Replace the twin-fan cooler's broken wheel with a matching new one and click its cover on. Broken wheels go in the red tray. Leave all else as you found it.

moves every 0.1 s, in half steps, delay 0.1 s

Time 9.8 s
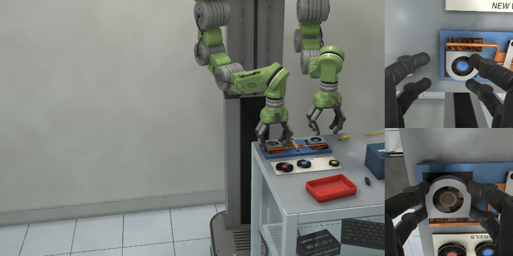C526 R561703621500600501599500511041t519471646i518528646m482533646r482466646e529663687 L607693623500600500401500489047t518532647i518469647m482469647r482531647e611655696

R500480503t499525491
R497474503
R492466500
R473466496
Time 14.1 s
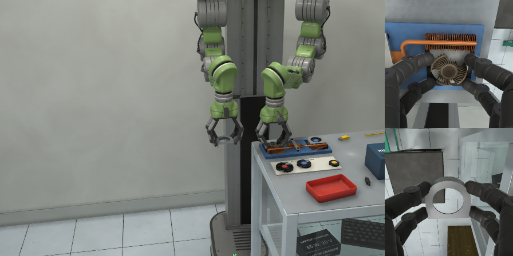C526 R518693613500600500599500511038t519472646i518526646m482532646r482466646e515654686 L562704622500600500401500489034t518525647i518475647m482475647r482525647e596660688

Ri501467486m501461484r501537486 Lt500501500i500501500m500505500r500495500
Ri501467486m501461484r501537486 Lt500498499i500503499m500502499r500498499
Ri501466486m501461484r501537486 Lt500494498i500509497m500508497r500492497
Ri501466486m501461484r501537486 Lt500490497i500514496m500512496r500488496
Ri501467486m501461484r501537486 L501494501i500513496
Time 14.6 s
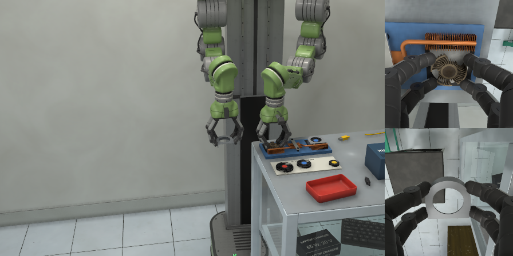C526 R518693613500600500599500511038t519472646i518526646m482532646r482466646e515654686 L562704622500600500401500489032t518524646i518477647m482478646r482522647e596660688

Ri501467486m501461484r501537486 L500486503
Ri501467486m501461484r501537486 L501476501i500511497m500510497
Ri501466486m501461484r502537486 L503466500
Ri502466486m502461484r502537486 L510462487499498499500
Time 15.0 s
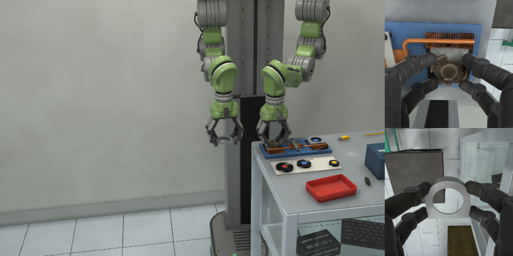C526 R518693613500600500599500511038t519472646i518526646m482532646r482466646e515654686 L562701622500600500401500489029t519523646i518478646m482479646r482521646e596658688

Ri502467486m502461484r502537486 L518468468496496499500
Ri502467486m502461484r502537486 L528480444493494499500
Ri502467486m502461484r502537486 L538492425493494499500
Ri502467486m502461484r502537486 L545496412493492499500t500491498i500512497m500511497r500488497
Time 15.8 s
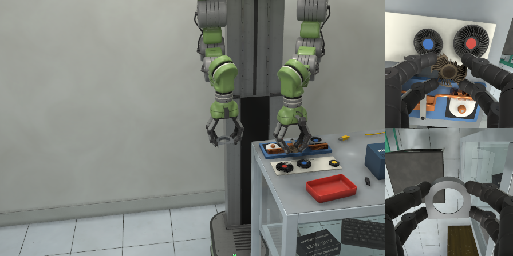C526 R518693613500600500599500511038t519472646i518526646m482532646r482466646e515654686 L575695595503600493402501481029t519522646i518478646m482479646r482521646e596652671

Ri502467486m502461484r502537486 L548500407489492500500
Ri502467486m502461484r502537486 L548500407487492499500r500485495
R503500503i502467486m502461484r502537486 L547500405487490499500
Ri502467486m502461484r502537486 L544498411487492499500
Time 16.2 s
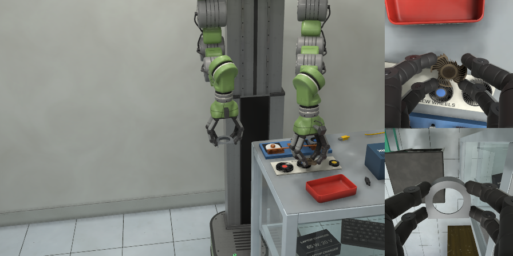C526 R518693613500600500599500511038t519472646i518526646m482532646r482466646e515654687 L585695574504599487403501475028t519522646i518478646m482479646r482521646e598646657

Ri502467486m502461484r502537486 L540500421490494499500
R500498503i502467486m502461484r502537486 L533500436490494499500
Ri502467486m502461484r502537486 L524498453
Ri502467486m502461484r502537486 L516498470494498500500
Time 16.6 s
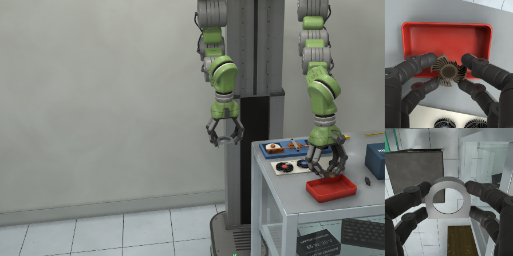C526 R519693613500600500599500511038t519472646i518526646m482532646r482466646e515654687 L593696557507598481405501470028t519522646i518478646m482479646r482521646e601636645

Rt499523493i502467486m502461484r502537486
Ri502467486m502461484r502537486 Lt500491497i500514495m500512496r500488496
Ri502467486m502461484r502537486 Lt500493498i500511496m500510497r500490497
Rt499523492i502467486m502461484r502538486
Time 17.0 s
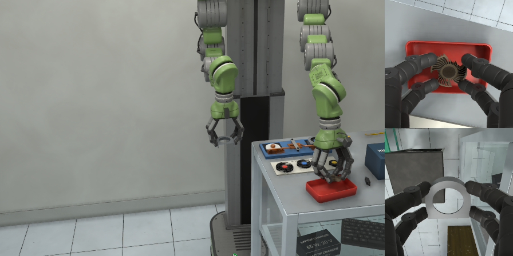C526 R518693613500600500599500511038t519472646i518526646m482532646r482466646e515654687 L595696552507598479405500469028t519522646i518478646m482479646r482521646e601632642

Ri502467486m502461484r502538486
Ri502467486m502461484r502538486
Ri502467486m502461484r502538486 L500498506
Ri502467486m502461484r502538486
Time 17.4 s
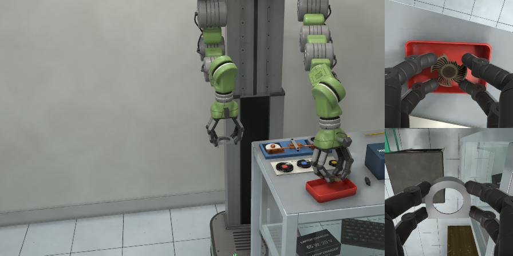C526 R518693613500600500599500511038t519472646i518526646m482532646r482466646e515654687 L595696552507598479405500469029t519522646i518478646m482479646r482521646e601632642

Ri502467486m502461484r502538486
Ri502467486m502461484r502538486
Ri502467486m502461484r502538486
Ri502467486m502461484r502538486 L503500506
Ri502467486m502461484r502538486 L504514510500502500500
Ri502467486m502461484r502538486 L504530513500506500500
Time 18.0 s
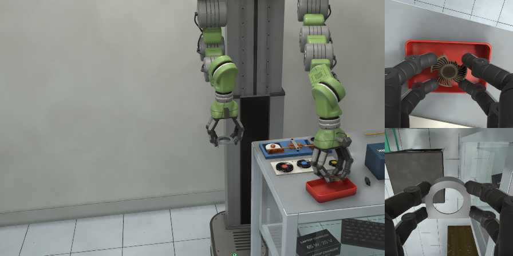C526 R518693613500600500599500511038t519472646i518526646m482532646r482466646e515654687 L595696553507598479405500469029t519522646i518478646m482479646r482521646e601633643

Ri502467486m502461484r502538486 L504538513500506500500
Ri502467486m502461484r502538486 L503534508
Ri502467486m502461484r502538486 L500526506
Ri502467486m502461484r502538486 L499516504
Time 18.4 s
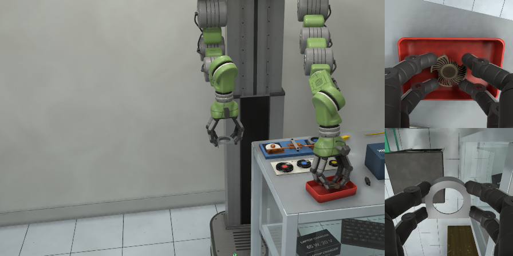C526 R519693613500600500599500511038t519472646i518526646m482532646r482466646e515654687 L595704554506598479404500472029t519522646i518478646m482479646r482521646e602637644

Ri502467486m502461484r502538486
Ri502467486m502461484r503538486
Ri503467486m502461484r503538486
Ri503467486m502461484r503538486 L503498506
Ri503467486m503461484r503538486
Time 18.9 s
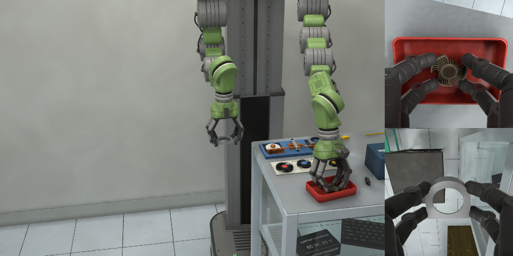C526 R518693613500600500599500511038t519472646i518526646m482532646r482466646e515654687 L595705554506598479404500472029t519522646i518478646m482479646r482521646e602637644

Ri503467486m503461484r503538486 Lt499494498i501509498m501507498r501492498
Ri503467486m503461484r503538486 Lt500498499i500503499m500502499r500497499
Ri503467486m503461484r503538486 Lt500501500i500499500m500499500r500501500
Ri503467486m503461484r503538486 Lt500501500i500499500m500499500r500501500
Ri503467486m503461484r503538486 Lt500502500i500499500m500499500r500502500
Ri503467486m503461484r503538486 Lt500502500i500498500m500498500r500502500
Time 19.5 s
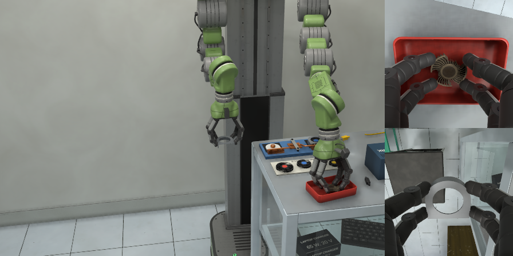C526 R518693613500600500599500511038t519472646i518526646m482532646r482466646e515654687 L595705554506598479404500472032t519524646i518476646m482477646r482523647e602638644

Ri503467486m503461484r503538486 Lt500506500i500494500m500493500r500507500
Ri503467486m503461484r503538486 Lt500507500i500492500m500490500r500509500
Ri503467486m503461484r503538486 Lt500505500i500495500m500493500r500506500
Ri503467486m503461484r503538486 Lm500497500
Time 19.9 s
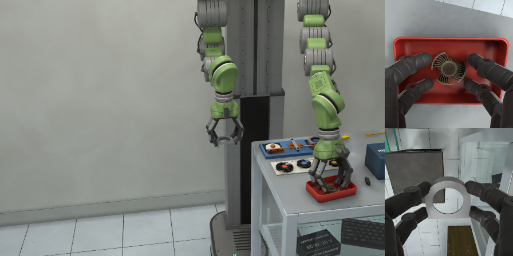C526 R518693613500600500599500511038t519472646i518526646m482532646r482466646e515654687 L595705554506598479404500472045t519531646i518470647m482470646r482530647e602638644

Ri503467486m503461484r503538486 L501494504
Ri503467486m503461484r503538486 L500478506
Ri503467486m503461484r503538486 L499458507
Ri503467487m503461484r503538486 L499450510500496500500
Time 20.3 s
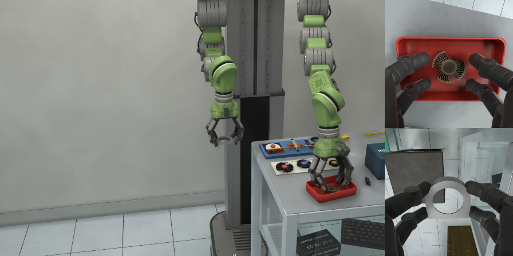C526 R518693613500600500599500511038t519472646i518526646m482532646r482466646e515654687 L595703554506598479404500472047t519532646i518469647m482469646r482531647e602638644

Ri503467487m503461484r503538486 L497456517501492501500
Ri503467487m503461484r503538486 L496472524503486503500
Ri503467487m503461484r503538486 L494486531503480503500
Ri503467487m503461484r503538486 L490496538504474504500
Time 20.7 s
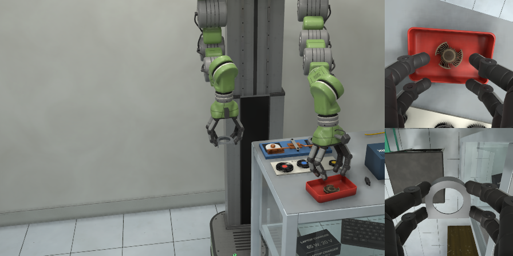C526 R518693613500600500599500511038t519472646i518526646m482532646r482466646e515654687 L594695557506598480406499465047t519532646i518469647m482469646r482531647e602638646

Ri503467487m503461484r503538486 L489500542506470506500
Ri503467487m503461484r503538486 L489502545506466506500
Ri503467487m503461484r503538486 L487502547506466506500
Ri503467487m503461484r503538486 L486502548507466504500
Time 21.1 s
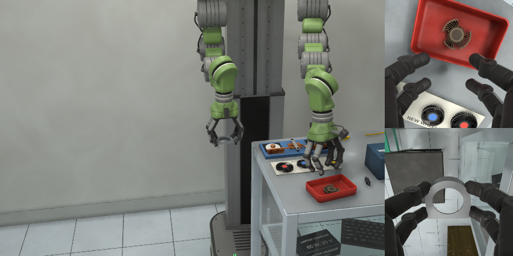C526 R518693613500600500599500511038t519472646i518526646m482532646r482466646e515654687 L592695566507599485417497444047t519532646i518469647m482469646r482531647e601643651

Ri503467487m503461484r503538486 L486504548507464504500
Ri503467486m503461483r503538485 L487504547507464507500
Ri503467486m503461484r503538486 L487502547507466507500
Ri503467486m503461484r503538486 L487502547506466506500
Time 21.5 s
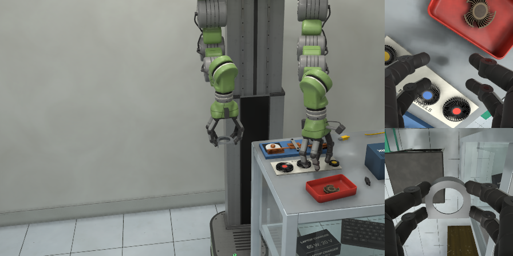C526 R518693613500600500599500511038t519472646i518526646m482532646r482466646e515654687 L588696576505599491434496425047t519532646i518469647m482469646r482531647e600647656

Ri503467486m503462484r503538485 L489504548507466504500
Ri503467486m503462484r503538485 L487502547507466504500
Ri503467486m503462484r503538485 L489502545506466506500
Ri503467486m503462484r503538485 L489502542506470506500
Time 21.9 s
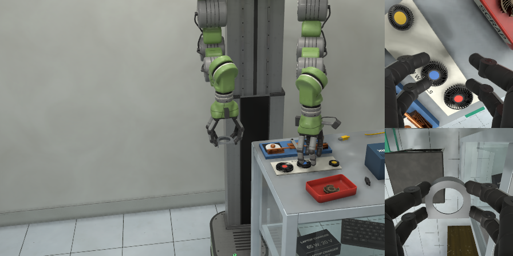C526 R518693613500600500599500511038t519472646i518526646m482532646r482466646e515654687 L585697585503600496455498411047t519532646i518469647m482469646r482531647e600651661

Ri503467486m503462484r503538485 L491502537506474506500
Ri503467486m503462484r503538485 L494500528504480504500
Ri503467486m503462484r503538485 L496500521503484503500
Ri503467486m503462484r503538485 L496500513
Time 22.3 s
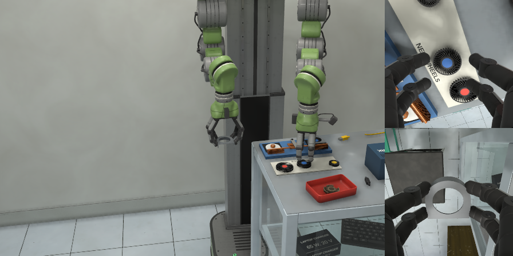C526 R518693613500600500599500511038t519472646i518526646m482532646r482466646e515654686 L583697592500600499472499404047t519532646i518469647m482469646r482531647e600654666

Ri504467486m503462484r504538485
Ri504467486m503462484r504538485
Ri504467486m503462484r504538485
Ri504467486m504462484r504538485
Ri504467486m504462484r504538485
Ri504467486m504462484r504538485 L501508501
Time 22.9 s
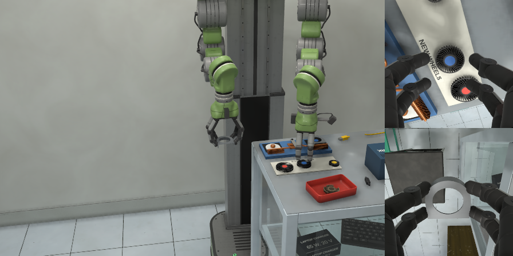C526 R518693613500600500599500511038t519472646i518526646m482532646r482466646e515654686 L583698593500600500474500403047t519532646i518469647m482469646r482531647e600655666

Ri504467486m504462484r504538485 L501522501
Ri504467486m504462484r504538485 L499532501
Ri504467486m504462484r504538485 L499532501500500500500
Ri504467486m504462484r504538485 L500528500
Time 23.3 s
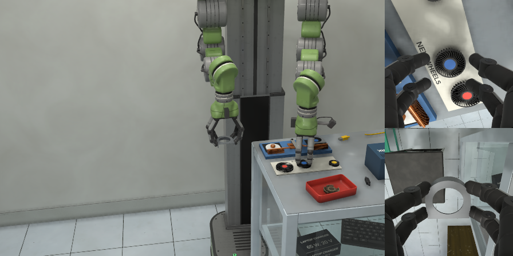C526 R518693613500600500599500511038t519472646i518526646m482532646r482466646e515654686 L583702593500600500474500403047t519532646i518469647m482469646r482531647e600657666

Ri504467486m504462484r504538485 L501520501
Ri504467486m504462484r504538485 L501510504
Ri504467486m504462484r504538485 L501504504
Ri504467486m504462484r504538485
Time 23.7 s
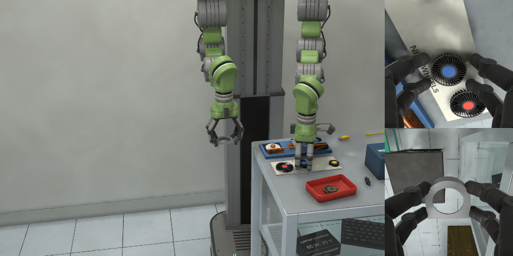C526 R518693613500600500599500511038t519472646i518526646m482532646r482466646e515654687 L583706592500600500474500403047t519532646i518469646m482469646r482531647e600659667

Ri504467486m504462484r504538485
Ri504467486m504462484r504538485
Ri504467486m504462484r504538485 Lt499495500i500504500m500504500r500495500
Ri504467486m504462484r504538485
Ri504467486m504462484r504538485 Lt500495500i500505500m500504500
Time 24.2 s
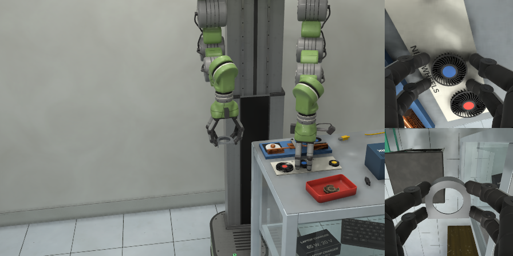C526 R518693613500600500599500511038t519472646i518526646m482532646r482466646e515654686 L583706593500600500474500403045t519531647i518469646m482469646r482531646e600659667

Ri504467486m504462484r504538485 Lt500495500i500504500m500504500r500495500
Ri504467486m504462484r504538485 Lt500495500i500504500m500504500r500495500
Ri504467486m504462484r504538485 Lt500495500i500504500m500504500r500495500
Ri504467486m504462484r504538485 Lt500495500i500504500m500504500r500495500
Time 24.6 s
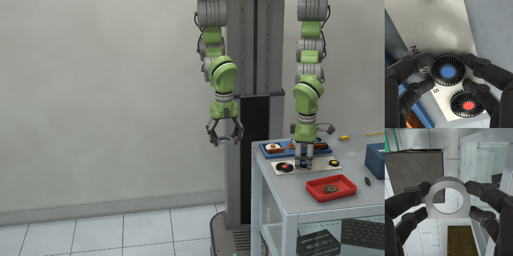C526 R518693613500600500599500511038t519472646i518526646m482532646r482466646e515654686 L583706593500600500474500403034t518524647i518474646m482474646r482526646e600659667

Ri504467486m504462484r504538485 Lt500501500i500500501m500499500r500495500
Ri504467486m504462484r504538485 Li500499500r500495500
Ri504467486m504462484r504538485 Lt500498499i500501500m500501500r500499500
Ri504467486m504462484r504538485 Lt500493498i500508498m500508498r500493498
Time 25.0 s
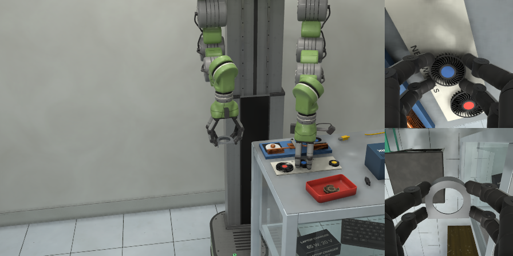C526 R518693613500600500599500511038t519472646i518526646m482532646r482466646e515654686 L583706593500600500474500403033t518524647i518475647m482474646r482521647e600659667

Rt498523492i504467486m504462484r504538485 Lt500488497i500515496m500515496r500488496
Ri504467486m504462484r504538485 Lt500487496i500519494m500518495r500483494
Ri504467486m504462484r504538485 Li500517495r500484494
Ri504467486m504462484r504537485 L500492503
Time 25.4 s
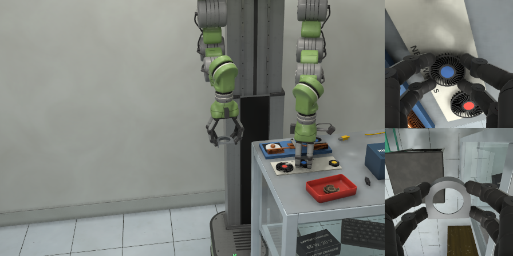C526 R518693613500600500599500511039t518472646i518526646m482532646r482466646e515654686 L583707593500600500474500403028t519521646i518476646m482476646r482519646e600659667

Rt499523493i504467486m504462484r504537486 L500474503
Ri504467486m504462484r504537486 L499456504500502500500
Ri504467486m504462484r504537486 L497446508500506500500
Ri504467486m504462484r504537485 L494452514500514500500
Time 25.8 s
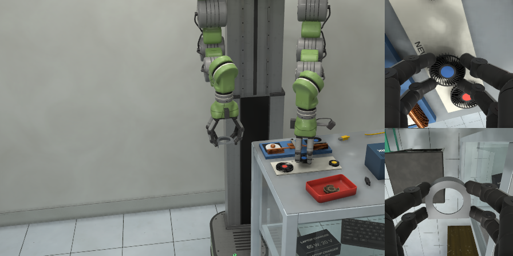C526 R518693613500600500599500511039t518472646i518526646m482532646r482466646e515654686 L582701593500600500473500404028t519521646i518476646m482476646r482519646e600657666

Ri504467486m504462484r504537485 L489466520500520500500
Ri504467486m504462484r504537486 L484484524500526500500
Ri504467486m504462484r504537486 L482492530500532500500
Ri504467486m504462484r504537486 L479498532503536500500
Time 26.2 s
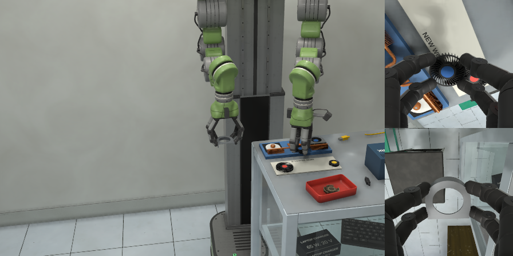C526 R518693613500600500599500511039t518472646i518526646m482532646r482466646e515654686 L580695597500600499458499409028t519521646i518476646m482476646r482519646e599653668

Ri504467486m504462484r504537486 L479500532503536500500
Rt499523492i504467486m504462484r504537486 L479500532500536500500
Ri504467486m504462484r504537486 L477498534500538500500
Ri504467486m504462484r504537486 L479498535500538500500
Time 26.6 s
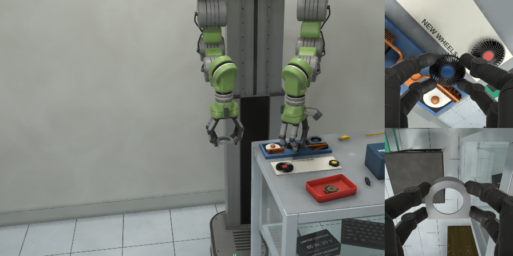C526 R518693613500600500599500511039t518472646i518526646m482532646r482466646e515654686 L575695603500600500435500424028t519521646i518476646m482476646r482519646e598653673

Ri504467486m504462484r504537486 L479500535500536500500
Ri504467486m504462484r504537486 L477500534500536500500
Ri504467486m504462484r504537486 L477498534501536501500
Ri504467486m504462484r504537486 L479498532501538501500
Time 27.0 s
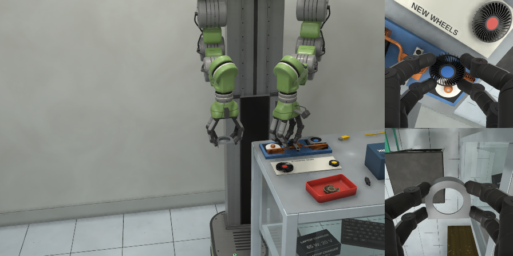C526 R518693613500600500599500511039t518472646i518526646m482532646r482466646e515654686 L570695610500600500417500444028t519521646i518476646m482476646r482519646e597654679

Ri504467486m504462484r504537486 L479498532500538500500
Ri504467486m504462484r504537486 L477500534500536500500
Ri504467486m504462484r504537486 L480500534500534500500
Ri504467486m504462484r504537486 L482502530500532500500
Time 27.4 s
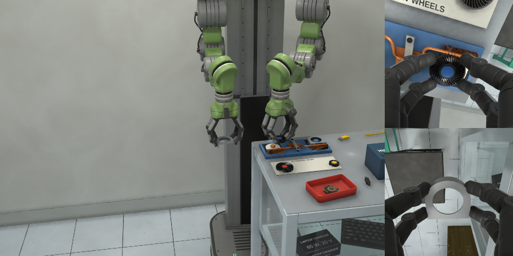C526 R518693613500600500599500511039t518472646i518526646m482532646r482466646e515654686 L565695617500600500405500469028t519521646i518476646m482476646r482519646e596653684

Ri504467486m504462484r504537486 L486504525500528500500
Ri504467486m504462484r504537486 L489512520501522501500
Ri504467486m504462484r504537486 L493522513501514501500
Ri504467486m504462484r504537486 L496522507
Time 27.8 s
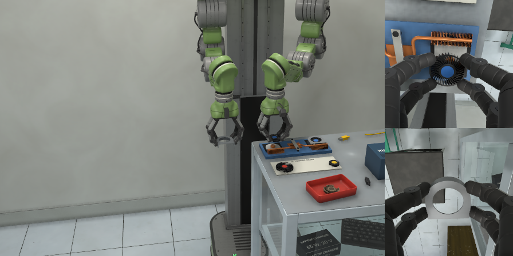C526 R518693613500600500599500511039t518472646i518526646m482532646r482466646e515654686 L562697621500600500401500487028t519521646i518476646m482476646r482519646e596654688

Ri504467486m504462484r504537486 L500512506500502500500
Ri504467486m504462484r504537486 L501502504
Ri504467486m504462484r504537486
Ri504467486m504462484r504537486
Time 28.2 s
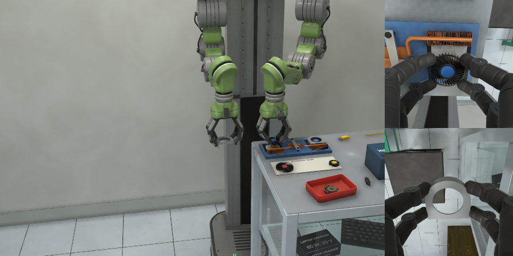C526 R518693613500600500599500511039t518472646i518526646m482532646r482466646e515654686 L561699622500600500401500489028t519521646i518476646m482476646r482519646e596656688

Ri504467486m504462484r504537486
Ri504467486m504462484r504537486
Ri504467486m504462484r504537486 L503500500m501516495r501486495
Ri504467486m504462484r504537486
Ri504467486m504462484r504537486
Ri504467486m504462484r504537486
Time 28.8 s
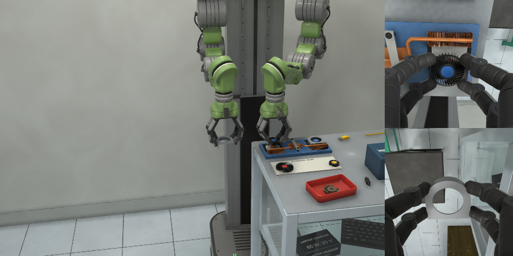C526 R518693613500600500599500511039t518472646i518526646m482532646r482466646e515654686 L562699622500600500401500489028t519521646i518476646m482476646r482519646e596656688

Ri504467486m504462484r504537486
Ri504467486m504462484r504537486
Ri504467486m504462484r504537486 L500502503
Ri504467486m504462484r504537486 L499508501
Ri504467486m504462484r504537486 L497510503
Ri504467486m504462484r504537486 L497510503
Ri504467486m504462484r504537486 L500510503
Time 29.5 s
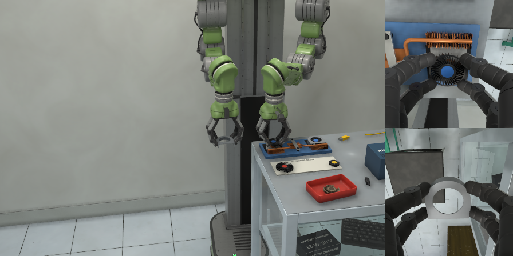C526 R518693613500600500599500511039t518472646i518526646m482532646r482466646e515654686 L561701622500600500401500489028t519521646i518476646m482476646r482519646e596656688

Ri504467486m504462484r504537486 L501510501
Ri504467486m504462484r504537486 L503510503
Ri504467486m504462484r504537486 L503510503
Ri504467486m504462484r504537486
